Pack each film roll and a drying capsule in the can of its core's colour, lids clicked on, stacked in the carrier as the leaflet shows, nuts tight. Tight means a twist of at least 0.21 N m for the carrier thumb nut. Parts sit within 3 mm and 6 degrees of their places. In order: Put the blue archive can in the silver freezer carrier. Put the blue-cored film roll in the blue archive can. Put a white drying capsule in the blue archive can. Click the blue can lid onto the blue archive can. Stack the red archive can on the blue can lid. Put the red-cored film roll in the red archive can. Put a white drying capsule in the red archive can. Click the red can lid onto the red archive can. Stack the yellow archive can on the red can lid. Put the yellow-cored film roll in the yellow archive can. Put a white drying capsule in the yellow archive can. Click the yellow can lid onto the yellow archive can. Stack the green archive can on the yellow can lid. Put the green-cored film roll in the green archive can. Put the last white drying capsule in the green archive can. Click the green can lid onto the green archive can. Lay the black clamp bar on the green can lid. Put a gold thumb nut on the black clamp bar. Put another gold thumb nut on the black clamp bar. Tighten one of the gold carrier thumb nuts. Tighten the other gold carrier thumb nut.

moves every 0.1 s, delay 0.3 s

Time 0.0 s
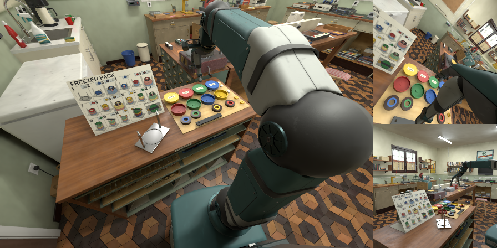C549 R511572386500600500482500598096t515488623i521606624m504606625e535532272 E489549

hold
B500500498
B500500494
B500500487
B500500480
R501500500 B500500473
B500500467
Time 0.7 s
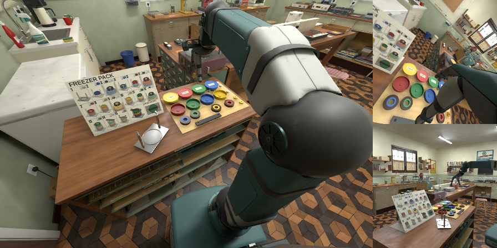C549 R511572386500600500482500598096t515488623i521606624m504606625e535532272 E489549

B500500461
B500500456
B500500451
B500500445
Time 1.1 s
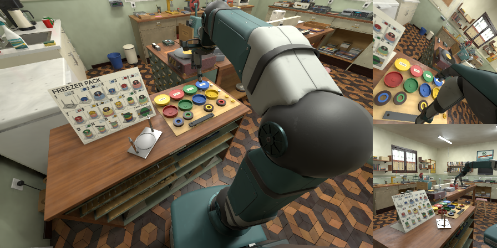C549 R511572386500600500483500598096t515488623i521606624m504606625e534532272 E489549

R501500501 B500500440
B500500436
B500500432
B500500428
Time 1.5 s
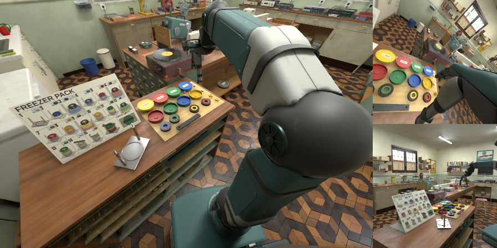C549 R511572386500600500483500598096t515488623i521606624m504606625e534532272 E489549

B500500425
B500500422
B500500420
B500500419
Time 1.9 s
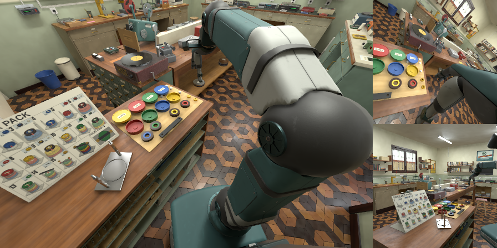C549 R511572387501600500483500598096t515488623i521606624m504606625e534532272 E489549

R501500500 B500500418
B500500417
B500500416
B500500417
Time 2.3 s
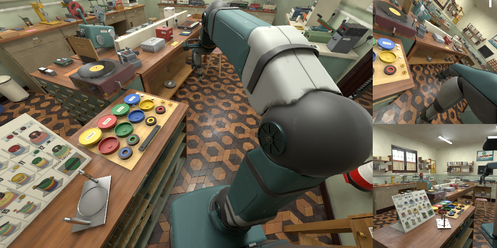C549 R511572387501600500483500598096t515488623i521606624m504606625e534532272 E489549

B500500417
B500500419
B500500421
B500500424
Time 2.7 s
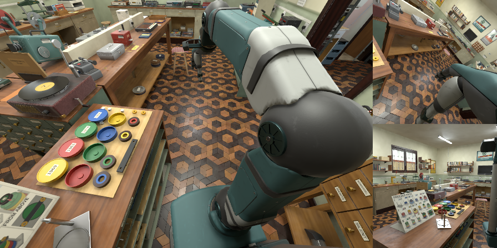C549 R511572387501600500483500598096t515488623i521606624m504606625e534532272 E489549

B500500426
B500500430
B500500434
B500500438
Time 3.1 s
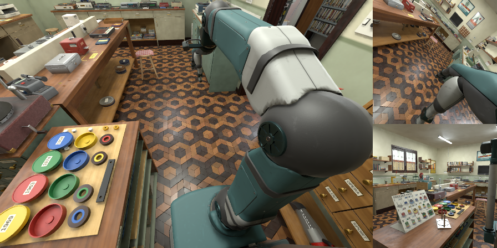C549 R511572387501600500483500598096t515488623i521606624m504606625e534532272 E489549

B500500442
R500500500 B500500447
B500500453
B500500458
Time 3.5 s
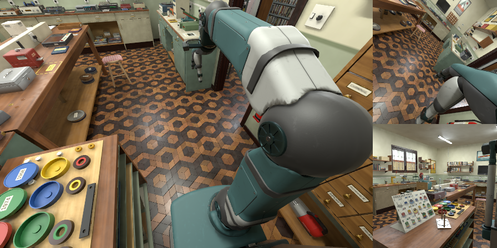C549 R511572387501600500483500598096t515488623i521606624m504606625e534532272 E489549

B500500465
R500500499 B500500470
B500500476
R500499500 B500500483
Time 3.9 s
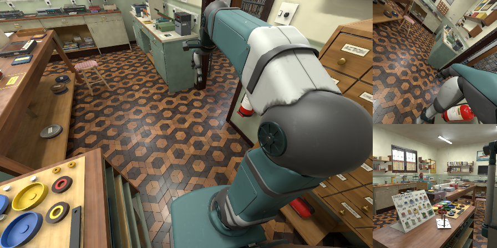C549 R511572387500600500483500598096t515488623i521606624m504606625e534532272 E489549

R499499500 B500500490
R499500500
B501500504
B503500512
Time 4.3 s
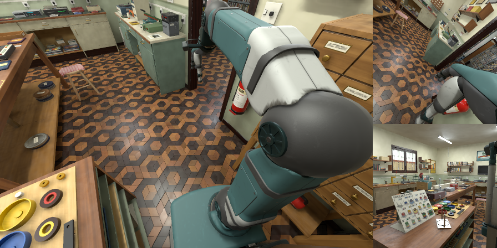C549 R511572386500600500483500598096t515488623i521606624m504606625e534532272 E489549

B505500521
B507500529
R499500500 B509500536
B511500544
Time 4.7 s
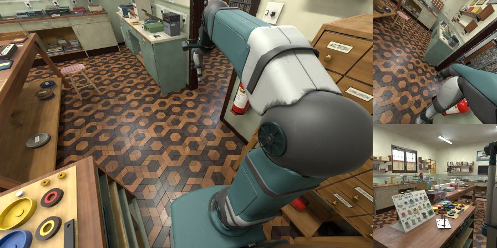C549 R511572386500600500482500598096t515488623i521606624m504606625e535532272 E489549

B513501551
B515501557
B516501561
B517501567
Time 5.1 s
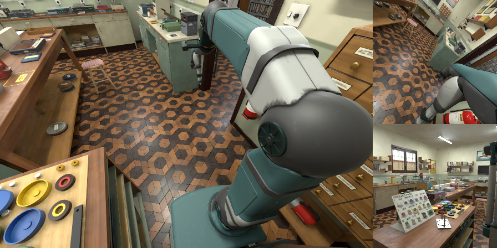C549 R511572386500600500482500598096t515488623i521606624m504606625e535532271 E489549

B519501571
R499500499 B520501575
B520501579
B520502580
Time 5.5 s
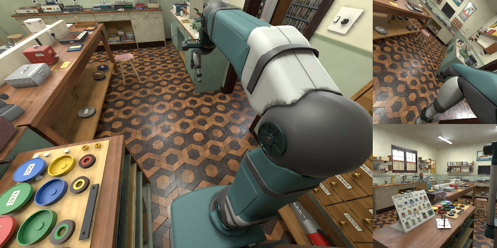C549 R511572386500600500482500598096t515488623i521606624m504606625e535532271 E489549

B521502582
B521502581
B521502579
B520502578
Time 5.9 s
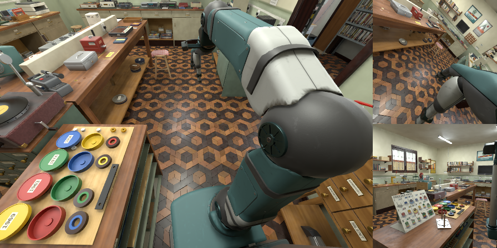C549 R510572386500600500482500598096t515488623i521606624m504606625e535532271 E489549

B520502576
B519502573
B518501569
B516501564
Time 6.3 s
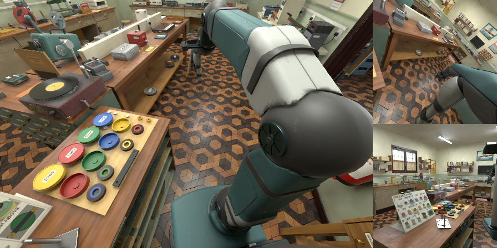C549 R511572386500600500482500598096t515488623i521606624m504606625e535532271 E489549

B515501559
R500500500 B514501554
B512501547
B510501540
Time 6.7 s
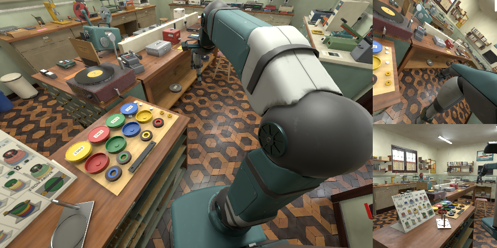C549 R511572386500600500482500598096t515488623i521606624m504606625e535532271 E489549

B508501532
R500499500 B506501525
B504501516
R501500500 B502501508
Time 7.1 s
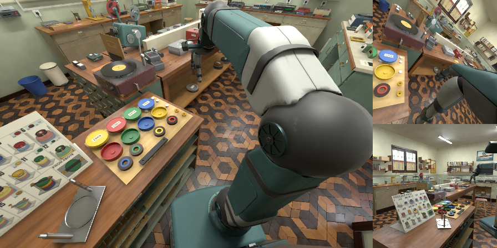C549 R511572386500600500482500598096t515488623i521606624m504606625e535532272 E489549

hold
hold
B500500500
E510502
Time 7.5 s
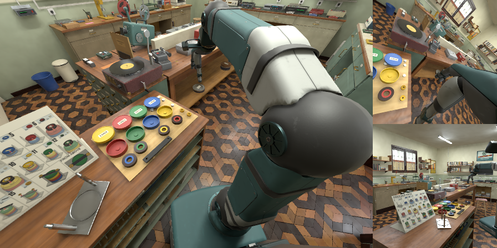C549 R511572386500600500482500598096t515488623i521606624m504606625e535532272 E489549

E535506
E568512
E598517
E615520
E613519
